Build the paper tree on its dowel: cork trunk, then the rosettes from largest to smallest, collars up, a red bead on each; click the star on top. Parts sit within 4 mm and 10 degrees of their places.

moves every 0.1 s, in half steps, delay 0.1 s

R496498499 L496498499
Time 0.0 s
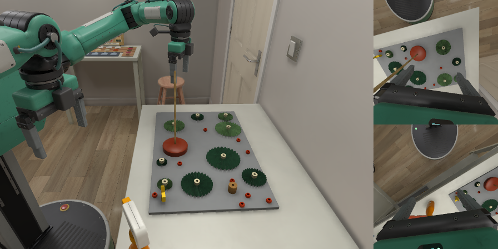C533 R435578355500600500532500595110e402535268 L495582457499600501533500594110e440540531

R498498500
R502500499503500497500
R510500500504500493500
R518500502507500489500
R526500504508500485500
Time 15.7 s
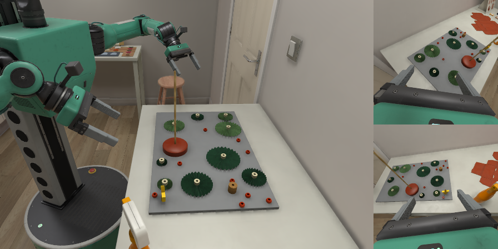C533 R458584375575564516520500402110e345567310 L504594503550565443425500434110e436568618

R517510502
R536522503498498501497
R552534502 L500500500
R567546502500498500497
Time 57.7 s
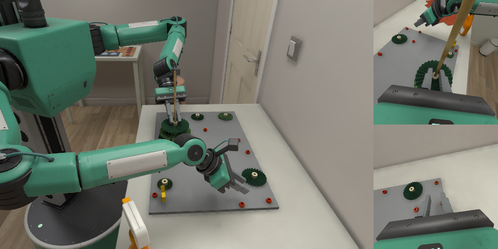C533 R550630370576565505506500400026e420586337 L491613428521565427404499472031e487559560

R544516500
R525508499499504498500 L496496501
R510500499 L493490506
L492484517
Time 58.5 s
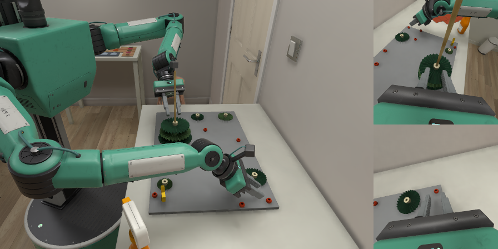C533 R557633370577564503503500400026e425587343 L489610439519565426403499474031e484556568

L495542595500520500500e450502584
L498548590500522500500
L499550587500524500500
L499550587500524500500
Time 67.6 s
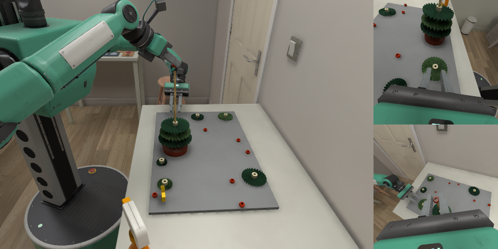C533 R494560432561565545560499420016e413553331 L489630478494564424400499506024e454588605

hold
L498498499500500500503
hold
hold
R496506499 L498502494
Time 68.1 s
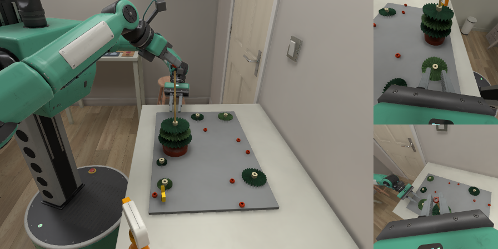C533 R494560432561565545560499420016e413553331 L489630478494564424400499506027e454588605

R496516499 L496508486499500498500
R498522499 L496518476
R498524499e497508497 L495524468
R498536499 L496526464
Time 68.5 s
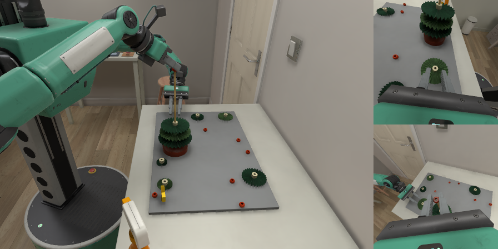C533 R493564432561565546560499420016e413554330 L488634474495564423400499506027e456590603

R498548501 L495526466500500500497
R498568501 L498520476
R498586499 L498512486500498500497
R498596499 L496504493
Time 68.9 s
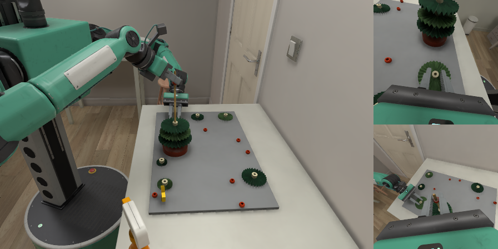C533 R494580432561565546560499420016e412563329 L488639467495564423400499506021e460595597

R496598499e494552493 L497500497500500500497e501504498
R496598499e493550496 Le499506498
R498594499e493550498 L498498501500500500497
R498578501
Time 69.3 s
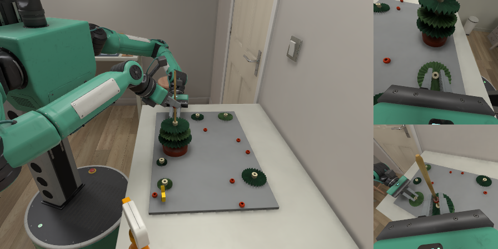C533 R493599432561565546560500420016e411571328 L488639467495564423400499506017e460596597

R498558501
R498538499
R498518499 L498496501
L498488499499500498496
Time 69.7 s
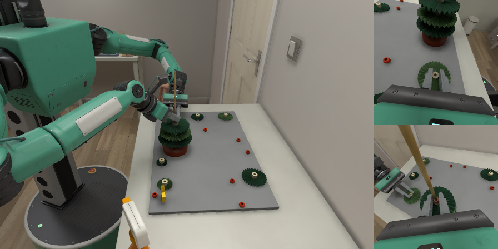C533 R493611432561565546560500420016e410580328 L488639467495564423400499506017e460596597

R498500501500500500515 L498474499499500498509
L499450496
L500430494500498500500
L499416488500496500500
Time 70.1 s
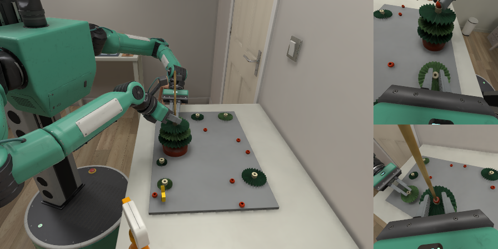C533 R493611432561565546560500420031e410580328 L488631467496564423400500506016e460594597

R496496499 L499412482500494500500
R493490496 L500408477500492500500
R487484489 L499408475500490500500e529470478
R470478475 L499410475500490500500e530468475
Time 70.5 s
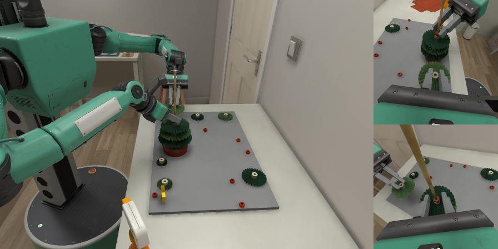C533 R493610431561565546560500420031e409580328 L488613463500564423400500500016e464589595

R458478460500502500500 L499410475500492500500e530474473
R472480452500506500500 L499410475500492500500e531474469
R496484447500510500497 L499408475498490501500e532468464
R525496439500516500500 L501410475498490501500e530464467
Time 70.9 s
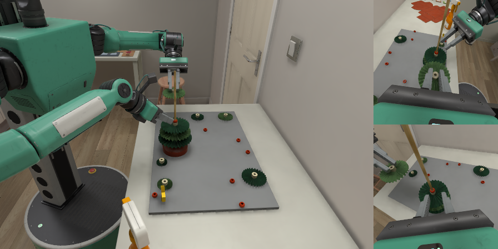C533 R487606422563565544558500418031e401577322 L489593458505564424400499493016e470582590

R546508433500520500500 L502410477500490500500
R557518428500524500500 L500408477500490500500
R560528425500526500500e498510499 L499410475500492500500
R561534427500526500500 L500410471499492498500
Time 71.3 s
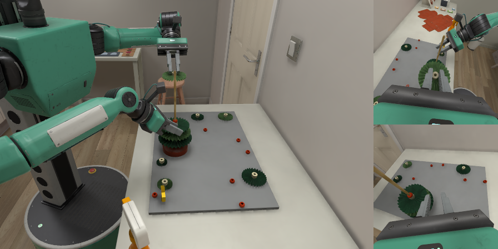C533 R498608407568565533544500410028e397577320 L489574453510564424401499486016e477573582

R560536432500524500500 L503418464499490498500
R562540431500524500500 L502434446500488500500
R562540429499526498500 L503454429500488500500
R562540431499526498500e520518513 L504482422499488498500
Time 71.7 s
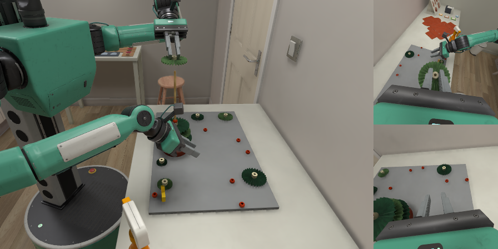C533 R513618390574565519524500403028e399582322 L490557440517565426403499477016e486562565

R563540433500524500500 L503502429499490498500e522486436
R563538433498524501500 L503506449498494501500e513490451
R559538434498524499500 L500504471
R554534440499522498500 L499502488
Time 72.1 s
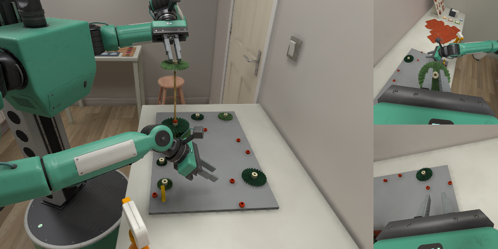C533 R526626376576565506508500400028e403585325 L491558429521565427404499472016e489559555

R545530451500520500500 L498500499499500498500
R532518466500514500500
R518510481499508498500
R506504492499504498500
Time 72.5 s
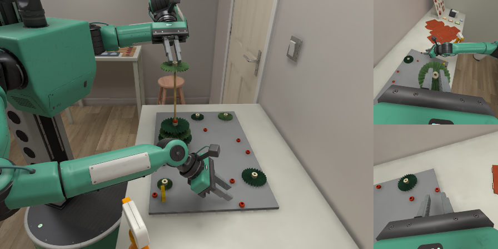C533 R535632366576565497496500400028e408589329 L491558428521564426404500472016e489559553

hold
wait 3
R499496502 L499498502
R501496504 L499498504
hold
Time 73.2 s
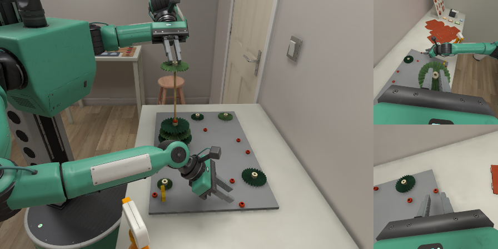C533 R536633366576565496495500400028e409589329 L491558428521564426404500472016e489559554

hold
hold
R502502499 L498506501
R510508499 L498514501500498500500
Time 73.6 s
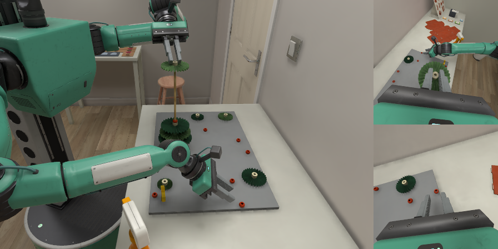C533 R536633366576564496495500400028e409589329 L491558428521564426404500472016e489559554

R521516501 L498520501
R529524500 L498524501
R534526501 L497534503
R533526499500500500497 L497546503
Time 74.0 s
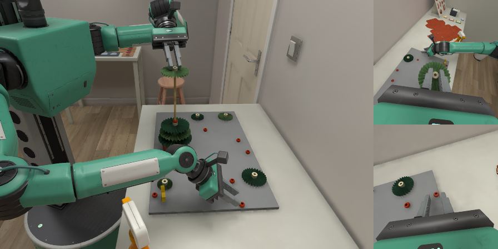C533 R541638366576565496495500400028e412591332 L491564428522564426404500472016e489561554

R523520500 L498566501
R513512501500500500497 L498582501
R504504499e510498508 L498592501
R498500501498500499497e507496504 L499596502e494550514
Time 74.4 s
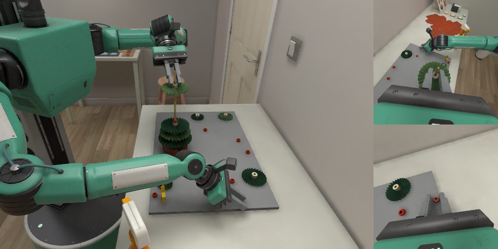C533 R546642366576565496495500400022e417593337 L491579428522564426404500472016e489570557

L499592502
R498496501500500500497 L496588501
L498572501
R499496502500500500497 L498554501
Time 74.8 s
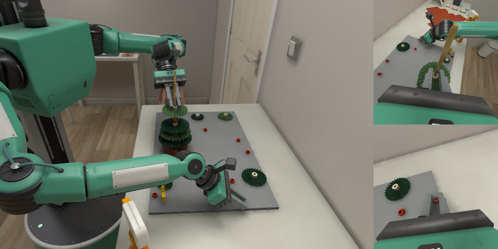C533 R546642366576565496495500400016e417592336 L491601428521564426404499472016e486583560

R498496501 L498532501
R498496501 L498518501
R492490500500500500496
R482480503500500500509 L499500502500500500515
